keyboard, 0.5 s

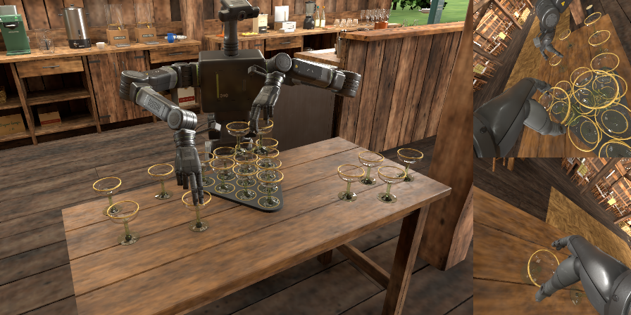R -136 552 916, 1 100 0, 22 0 -98, 96, tips 15 -12 123, 24 106 124, 6 106 125, -10 40 66, -22 39 59. L 79 434 1171, 1 100 0, 53 0 85, 80, tips 15 -3 125, 24 -101 126, 6 -96 126, -10 -43 56, -22 -41 51. Base. Camera 1423, -1 43 90, 100 2 0

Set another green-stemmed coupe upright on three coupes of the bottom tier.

R> d1 f12 L> d1 f14 w2 k1 x15
